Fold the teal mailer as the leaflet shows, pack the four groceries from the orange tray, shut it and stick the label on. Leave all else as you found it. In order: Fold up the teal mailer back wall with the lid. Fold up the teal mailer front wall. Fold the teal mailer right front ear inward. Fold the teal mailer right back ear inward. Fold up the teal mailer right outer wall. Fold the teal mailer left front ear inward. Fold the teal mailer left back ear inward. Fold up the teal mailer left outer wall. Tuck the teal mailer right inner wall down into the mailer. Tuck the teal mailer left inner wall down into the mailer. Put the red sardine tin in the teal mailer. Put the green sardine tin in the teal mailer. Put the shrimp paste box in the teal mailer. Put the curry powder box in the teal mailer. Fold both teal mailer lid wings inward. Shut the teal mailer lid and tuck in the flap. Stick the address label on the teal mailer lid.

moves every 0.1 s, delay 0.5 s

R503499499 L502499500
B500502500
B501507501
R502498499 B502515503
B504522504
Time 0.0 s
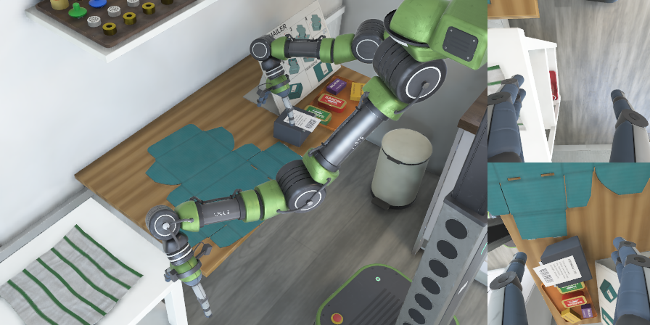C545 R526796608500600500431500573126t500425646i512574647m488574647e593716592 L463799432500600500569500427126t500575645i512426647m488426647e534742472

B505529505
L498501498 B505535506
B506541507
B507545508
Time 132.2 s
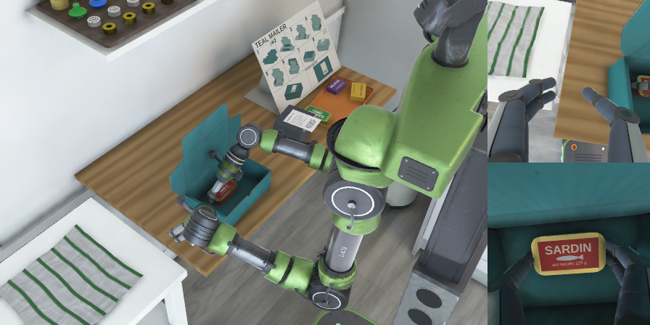C545 R481826546479597515559500581100t500441646i512558647m488558647e586776527 L454804488450578536558500581040t500529646i512472647m488473647e552783428

Rt500494500i500504500m500505500
Rt500496500i500503500
hold
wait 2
R501497500
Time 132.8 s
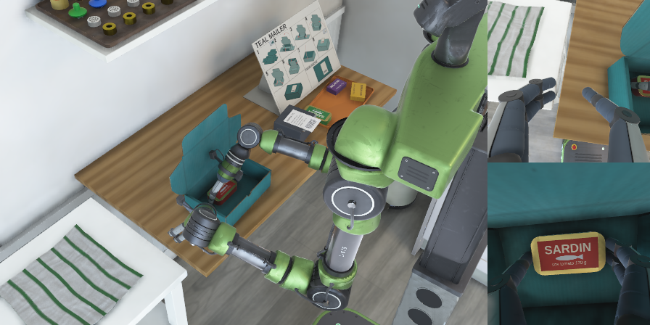C545 R481827546479597515559500581108t500437645i512562647m488562647e586776527 L454804488450578536558500581040t500529646i512472647m488473647e552783428

R501493500
R501483500
R502473499
R506468496
R510467493
R514464491
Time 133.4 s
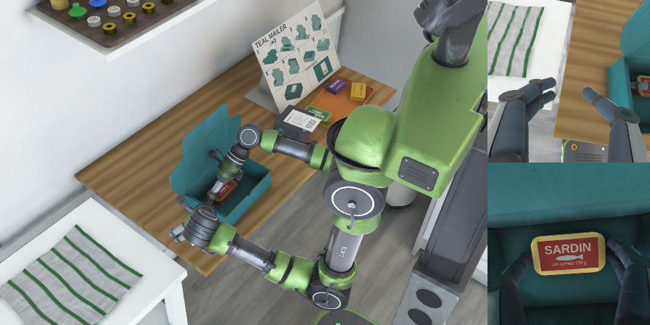C545 R481826546479597515559500581115t500433645i512565647m488566647e586776527 L454804488450578536558500581040t500529646i512472647m488473647e552783428

R517460493500501500500
R526464512499508499500
R536473534498516498500
R543484552497522497500
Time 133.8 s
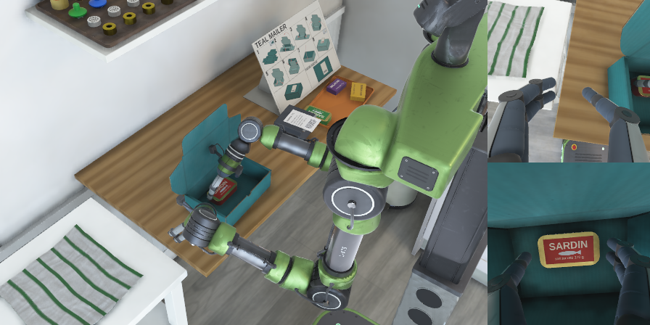C545 R481819545479597515559500581115t500433645i512565647m488566647e586776527 L454804488450578536558500581040t500529646i512472647m488473647e552783428

R546492559496525497500
R547497561495526497500
R546499562495526497500
R546500561495526497500
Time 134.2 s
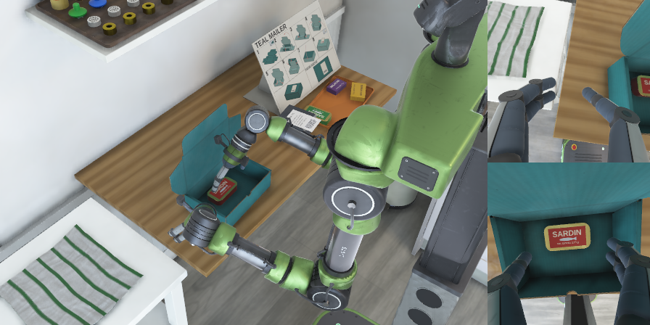C545 R487807544479597515560500580115t500433645i512565647m488566647e589777526 L454804488450578536558500581040t500529646i512472647m488473647e552783428

R546500561495526498500
R546501561496526498500
R547501561496526498500
R548501560496526498500
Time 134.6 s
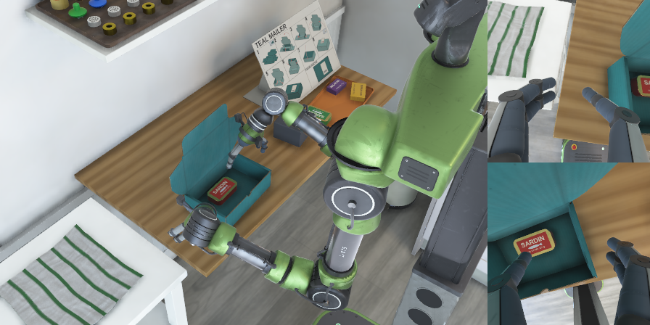C545 R501803563487598515580502560115t500433645i512565647m488566647e595779529 L454804488450578536558500581040t500529646i512472647m488473647e552783428

R548500560496525499500
R549500559496525499500
R550500559496525500500
R551501558497526500500
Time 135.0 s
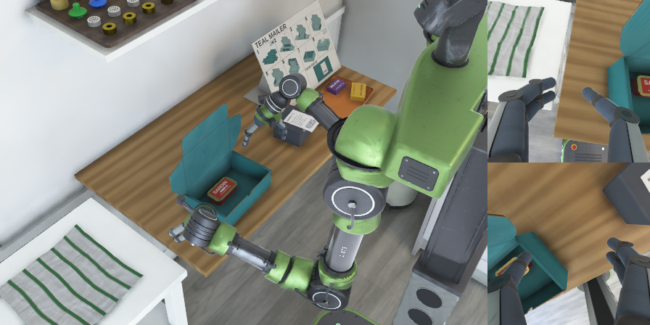C545 R517803584493599512594502533115t500433645i512565647m488566647e600780532 L454804488450578536558500581040t500529646i512472647m488473647e552783428

R551502557497526500500
R551505557498526500500
R551509555498525500500
R551516554498524500500
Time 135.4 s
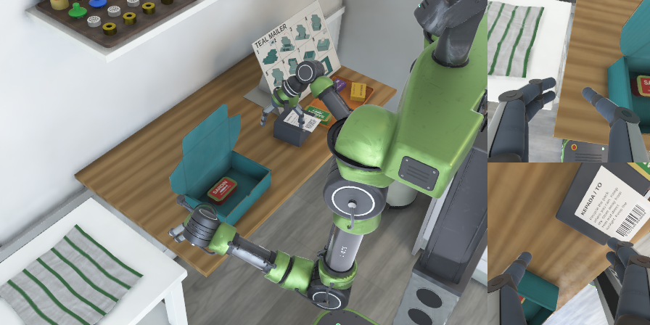C545 R533803605498600507600502503115t500433645i512565647m488566647e602779538 L454804488450578536558500581040t500529646i512472647m488473647e552783428

R548520548497523499500
R534516533498516499500
R518508517
R506502505
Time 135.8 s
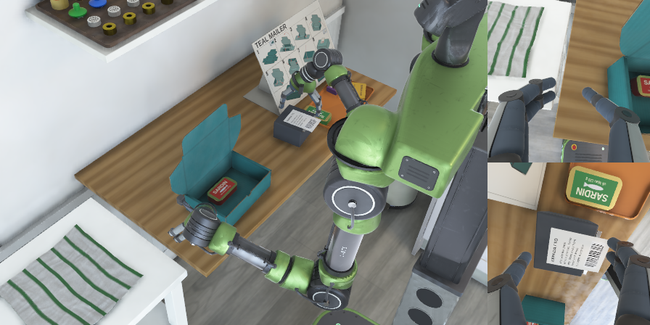C545 R550804624499600503596502473115t500433645i512565647m488566647e605777545 L454803488450578536558500581040t500529646i512472647m488473647e552783428

hold
hold
hold
hold
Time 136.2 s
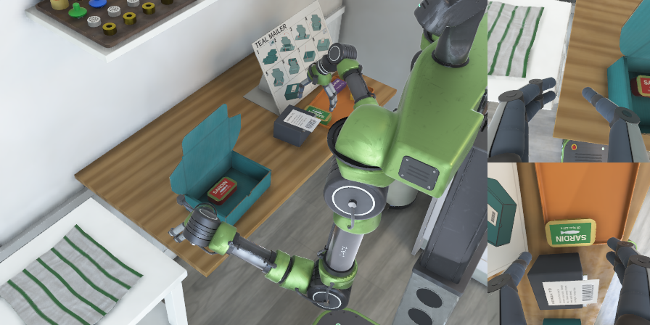C545 R566810641500600499586500449115t500433645i512565647m488566647e607775553 L454803489450578536558500581040t500529646i512472647m488473647e552783428

hold
R500499498
hold
hold
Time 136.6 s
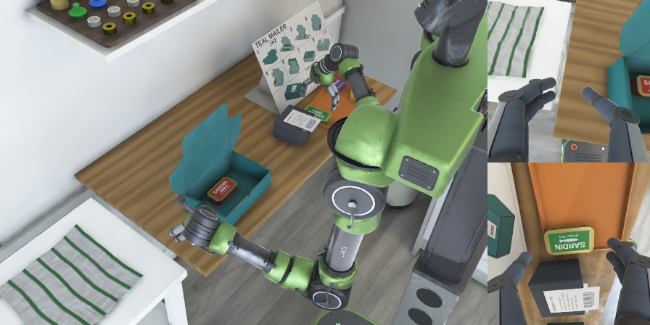C545 R567811643500600500585500447115t500433645i512565647m488566647e608775553 L454803488450578536558500581040t500529646i512472647m488473647e552783428

hold
R500499499
hold
hold
R500514498
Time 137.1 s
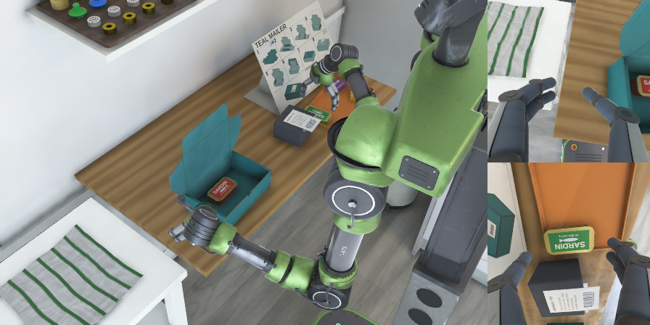C545 R567811643500600500585500447115t500433645i512565647m488566647e608775553 L454803489450578536558500581040t500529646i512472647m488473647e552783428

R500528497
R500534497500501500500
R500530498
R500522499
R500517498
R501509499
hold
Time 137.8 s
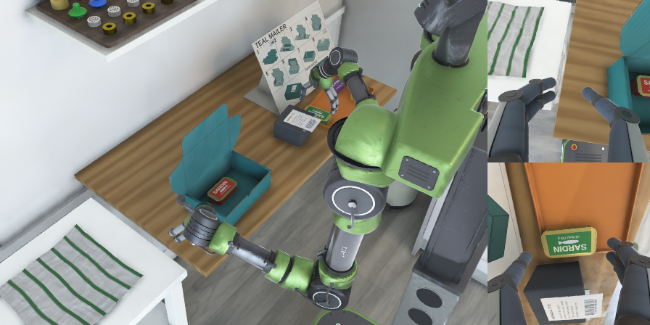C545 R567817642500600500585500447115t500433645i512565647m488566647e608775552 L454803488450578536558500581040t500529646i512472647m488473647e552783428

R501500499
hold
hold
Rt500505500i500497500m500497500
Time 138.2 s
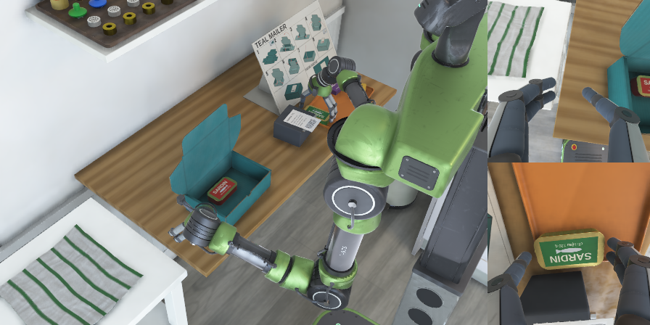C545 R567825642500600500584500446115t500433645i512565647m488566647e608776551 L454803489450578536558500581040t500529646i512472647m488473647e552783428

Rt500512500i500489500m500489500
Rt500512500m500489500
Rt500505500i500491500m500490500
Rt500503501i500499500m500499500
Rt500510502i500495501m500495501
Rt500518502i500491502m500491502
